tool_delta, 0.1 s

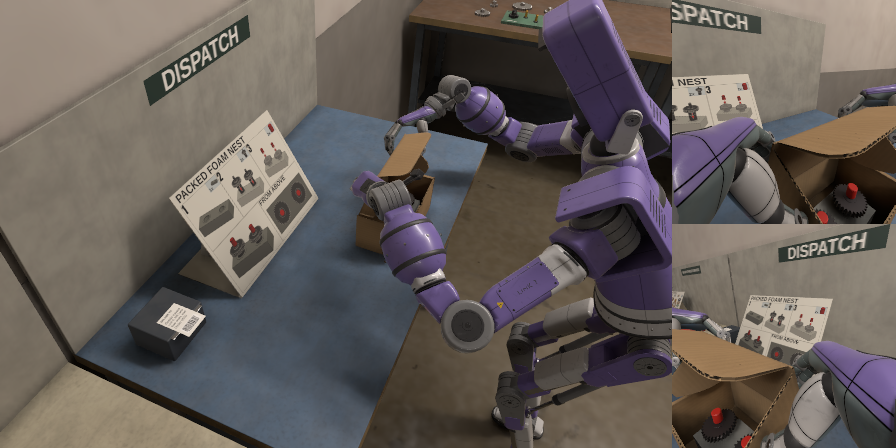R 188 799 1173, -17 79 -59, -99 -16 6, 59, tips 16 9 124, 21 84 125, 4 82 125, -12 83 121. L 109 799 995, 32 79 51, 71 16 -69, 59, tips 16 -9 125, 21 -85 125, 4 -83 125, -13 -83 122. Base. Camera 1840, 0 67 74, 100 0 0

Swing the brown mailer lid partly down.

R499483509491496493498t502501500i500498500m500500500r500499500 L499518510510496508484t500486499i500510500m500505500r500506500 B500500500
